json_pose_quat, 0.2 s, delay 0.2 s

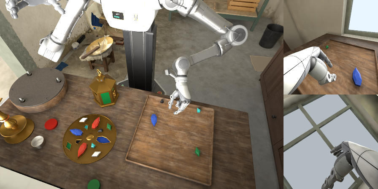R 593 -76 590, 73 67 -13, 67 -69 28, 104, tips 9 -10 133, 25 112 135, 7 113 135, -11 113 131. L 470 356 65, 39 -34 -86, -65 -76 1, 14, tips 15 -29 134, 16 -72 136, 7 -47 80, -11 -44 71. Base. Camera 995 356 806, -60 -19 -77, -28 96 -2
{"right": {"position": [0.593, -0.076, 0.590], "rotation": [0.148, -0.657, -0.368, -0.642], "gripper": 0.104, "thumb": [0.009, -0.010, 0.133], "index": [0.025, 0.112, 0.135], "middle": [0.007, 0.113, 0.135], "ring": [-0.011, 0.113, 0.131]}, "left": {"position": [0.470, 0.356, 0.065], "rotation": [0.095, 0.905, -0.332, 0.249], "gripper": 0.014, "thumb": [0.015, -0.029, 0.134], "index": [0.016, -0.072, 0.136], "middle": [0.007, -0.047, 0.080], "ring": [-0.011, -0.044, 0.071]}, "base": [0.000, 0.000, 0.000]}

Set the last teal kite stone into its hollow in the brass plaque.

{"right": {"position": [0.594, -0.076, 0.590], "rotation": [0.148, -0.657, -0.367, -0.642]}, "left": {"position": [0.425, 0.445, 0.052], "rotation": [0.023, 0.975, -0.156, 0.158], "thumb": [0.015, -0.030, 0.134], "index": [0.017, -0.072, 0.135], "middle": [0.007, -0.048, 0.080], "ring": [-0.011, -0.043, 0.071]}}
